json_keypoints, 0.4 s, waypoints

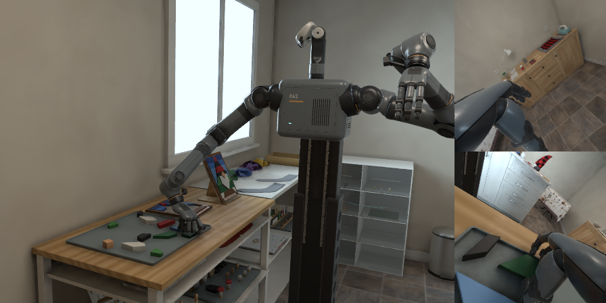R 372 -409 13, 0 0 -100, 18 98 0, 29, tips 17 15 108, 27 77 108, 6 43 74, -13 40 67. L 480 371 558, 0 0 -100, -100 0 0, 96, tips 17 13 122, 29 -106 123, 6 -107 125, -18 -107 121. Base. Camera 1663 438 603, -87 -46 -15, -47 88 3
{"right": {"points": [372.1, -408.8, 132.8, 367.3, -432.7, 12.8, 376.3, -384.6, 12.8], "thumb": [17.3, 14.9, 107.9], "index": [26.8, 77.2, 108.4], "middle": [5.6, 43.5, 74.5], "ring": [-13.1, 40.1, 66.5]}, "left": {"points": [479.7, 371.0, 677.7, 421.7, 370.9, 557.7, 537.7, 370.9, 557.6], "thumb": [16.9, 12.7, 121.9], "index": [29.1, -106.0, 123.5], "middle": [5.6, -106.9, 124.6], "ring": [-18.0, -107.0, 121.0]}, "base": [0.0, 0.0, 0.000]}

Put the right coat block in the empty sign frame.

{"right": {"points": [371.5, -408.3, 131.9, 367.8, -429.1, 11.9, 375.0, -387.8, 11.9], "thumb": [17.3, 19.9, 107.9], "index": [26.8, 73.0, 109.4], "middle": [5.6, 43.5, 73.3], "ring": [-13.3, 40.3, 66.1]}, "left": {"points": [479.5, 370.8, 677.6, 421.5, 370.8, 557.6, 537.5, 370.8, 557.6]}, "base": [0.0, -0.2, 0.000]}
